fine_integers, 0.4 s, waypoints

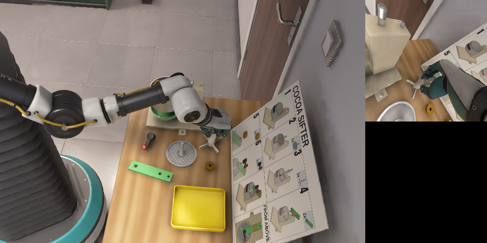R 634 -384 66, 0 -1 -100, 100 -1 0, 14, tips 15 32 123, 24 61 125, 6 62 125, -10 42 56, -22 42 51. Base. Camera 244 -880 924, 30 53 -79, 90 -44 4
63408,-38358,6627,22227,22072,-77,1399,1502,3225,12350,2367,6090,12495,645,6158,12462,-1014,4235,5605,-2208,4235,5085,0,0,0

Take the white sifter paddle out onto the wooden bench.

63394,-38389,6268,22218,22060,-81,31,1501,3516,12253,2315,5831,12439,644,5949,12404,-1061,4185,5668,-2171,4235,5071,8,11,0
